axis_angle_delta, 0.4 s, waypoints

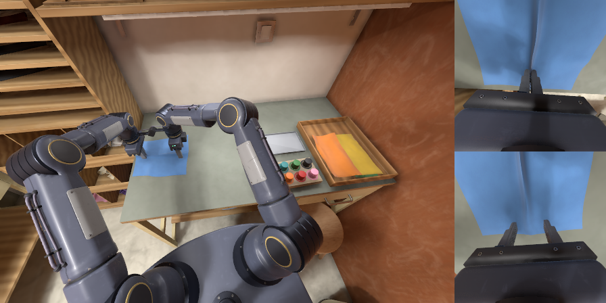R 586 19 26, 1 0 -100, 97 -23 1, 56. L 626 193 13, 0 0 -100, -97 24 0, 2. Base. Camera 44 -25 674, 57 -21 -80, -34 -94 0

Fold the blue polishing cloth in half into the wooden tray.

right position: 0.0 0.0 -0.4; gripper: 5.8
left position: 0.0 0.0 -0.2; rotation: -0.26 0.85 -0.46 0.1; gripper: 0.0
